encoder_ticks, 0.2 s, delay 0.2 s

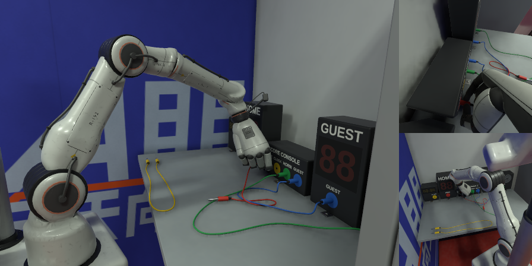R joints -3 25 86 -48 73 123, 736 -58 33, 52 13 -85, -42 -83 -38, 0, tips 19 52 153, 26 79 157, 9 64 89, -14 61 80, -31 59 73. Torso joints 359. Base. Camera -2 -652 363, 58 79 -22, 80 -59 0
2014,2337,3028,1507,2884,3446,0,19,52,153,26,79,157,9,64,89,-14,61,80,-31,59,73,359,0,0,2048

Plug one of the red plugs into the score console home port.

2012,2330,3037,1508,2885,3445,0,28,76,141,31,56,142,9,64,90,-15,62,79,-30,59,73,359,0,0,2048
